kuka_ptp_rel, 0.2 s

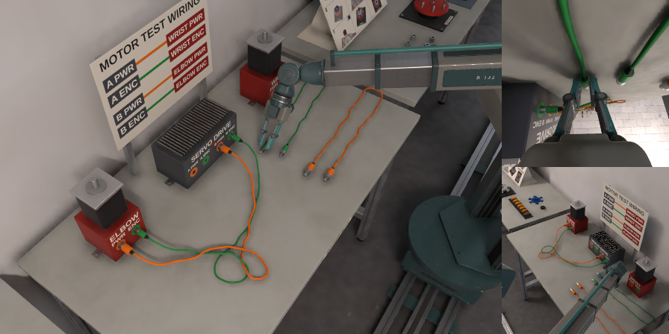R joints 13 79 132 127 38 -68 -80, 817 -45 20, 35 51 -79, -82 57 0, 14. Torso joints 648. Base. Camera 920 973 1152, -3 -63 -77, -100 6 0

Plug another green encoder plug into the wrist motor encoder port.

PTP_REL {A1 0.13, A2 1.33, A3 -3.4, A4 -3.4, A5 -0.39, A6 -0.66, A7 1.38}
GRIP(0.0)
